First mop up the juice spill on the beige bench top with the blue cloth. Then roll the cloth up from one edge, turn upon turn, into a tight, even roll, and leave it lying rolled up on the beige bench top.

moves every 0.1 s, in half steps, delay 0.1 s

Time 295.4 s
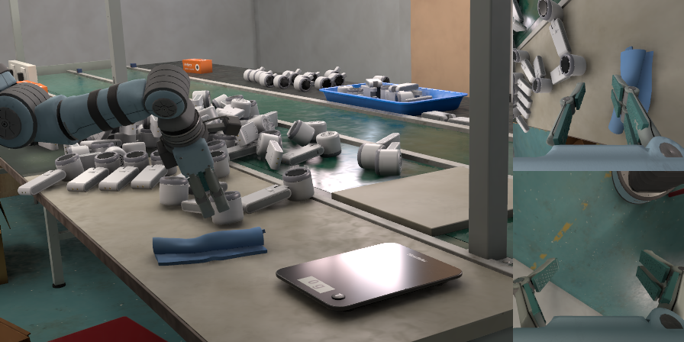C513 R414572376500600500530500595120e362534399 L479577555522576561521558421045e408540535

L496504507533522498500
L496504507533522498500
L496504507531522497500
L495506504532524495500
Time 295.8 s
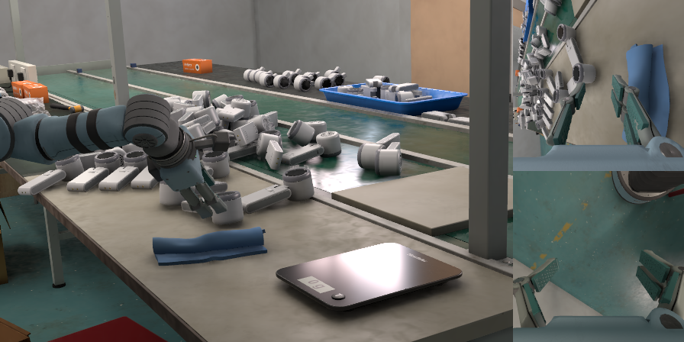C513 R414572376500600500530500595120e362534399 L478578556532561572511573433045e401544532

L495508504532524495500
L496508507534522496500
L496508507533522498500
L495508504530522499500
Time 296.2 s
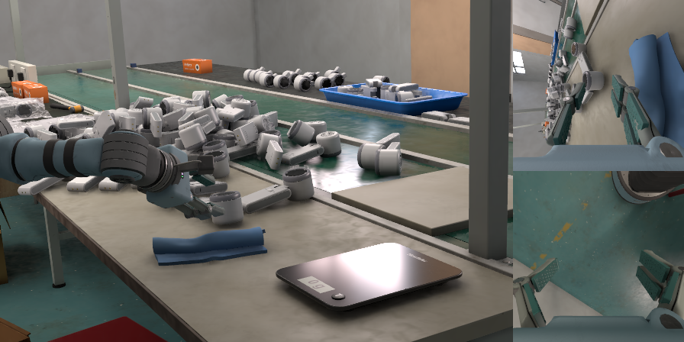C513 R414572376500600500530500595120e362534399 L477579558547541578503588453045e393547531

L499506502517514498500
L499502502
L500500500501502498500
hold
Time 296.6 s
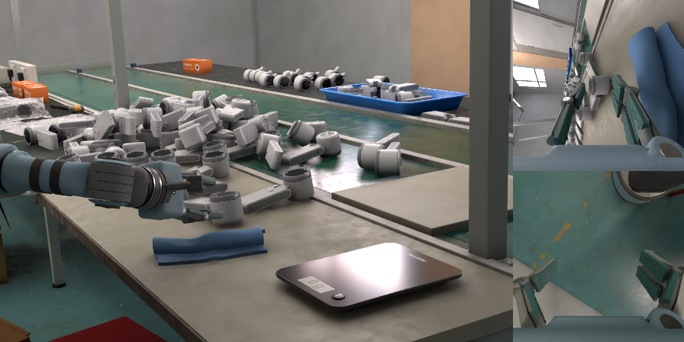C513 R414572376500600500530500595120e362534399 L477580558552534578500592460045e391549531

L500500500500500500500
L499504502
L499522502
L499542502
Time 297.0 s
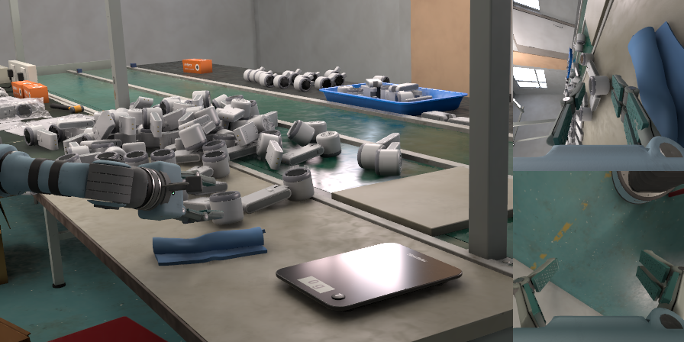C513 R414572376500600500530500595120e362534399 L477581558553534578501592460045e391548531

L500546500
L500538496
L500518479
L500500459
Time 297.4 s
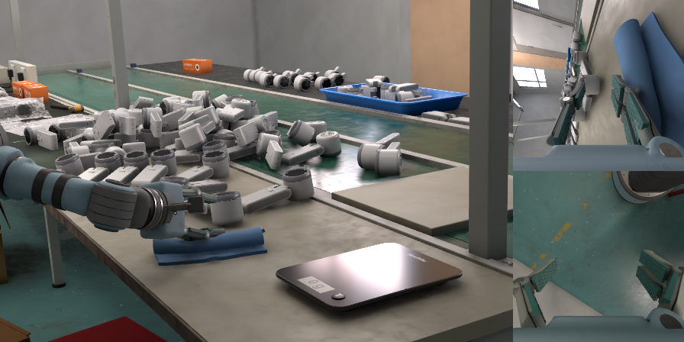C513 R415572376500600500530500595120e362534399 L477589557553533578501592461045e394547529

L501490448
L500490447
L501490448
L500490450
